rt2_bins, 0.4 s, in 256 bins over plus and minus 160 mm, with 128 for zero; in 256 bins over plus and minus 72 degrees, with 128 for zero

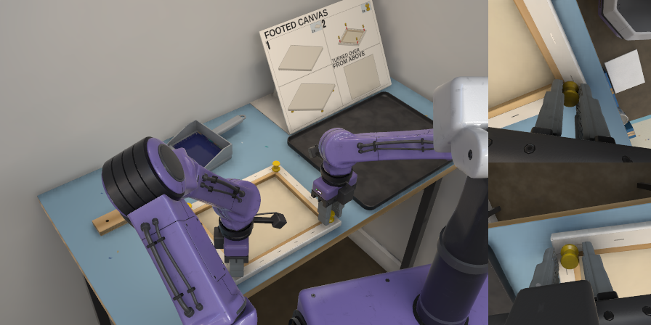R 535 -61 36, 0 0 -100, -41 91 0, 31. L 438 186 35, 0 0 -100, -97 22 0, 19. Base. Camera -273 330 1005, 72 -16 -68, -23 -97 -1

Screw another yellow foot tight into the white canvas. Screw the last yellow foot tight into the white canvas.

0 128 128 128 128 128 128 255 128 128 128 128 128 128 254 128 128 128
